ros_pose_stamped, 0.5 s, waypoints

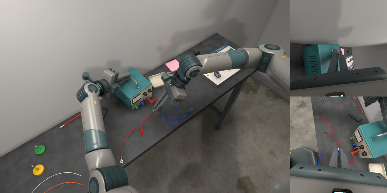R 620 -105 81, 23 44 -87, 89 -46 0, 8. L 828 -105 140, 22 -87 -44, -2 -46 89, 8. Camera 259 255 847, 47 -38 -80, -68 -73 -5
right_pose: {position: {x: 0.6197, y: -0.1052, z: 0.0805}, orientation: {x: -0.825, y: -0.502, z: -0.221, w: 0.134}}
right_gripper: {position: 0.0082}
left_pose: {position: {x: 0.8276, y: -0.1046, z: 0.1402}, orientation: {x: 0.848, y: 0.051, z: 0.098, w: 0.519}}
left_gripper: {position: 0.0076}

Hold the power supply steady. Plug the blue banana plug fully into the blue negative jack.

right_pose: {position: {x: 0.6444, y: -0.0934, z: 0.0601}, orientation: {x: -0.955, y: -0.140, z: -0.256, w: 0.041}}
right_gripper: {position: 0.0000}
left_pose: {position: {x: 0.8276, y: -0.1056, z: 0.1321}, orientation: {x: 0.851, y: 0.048, z: 0.100, w: 0.514}}
left_gripper: {position: 0.0001}
